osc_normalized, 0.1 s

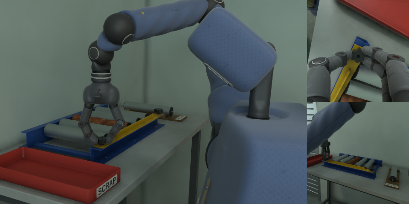R 484 -302 80, 0 0 -100, 98 18 0, 22, tips 0 -24 175, 15 19 176, -15 23 177. Base. Camera 118 646 416, 20 -96 -21, -98 -22 3

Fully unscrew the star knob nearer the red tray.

[0.000, 0.000, 0.000, 0.001, 0.001, 0.281, 0.90, 0.000, 0.000, 0.000, 0.000, -0.005, 0.006, 0.000, 0.000, 0.000, 0.000, 0.000, 0.000]
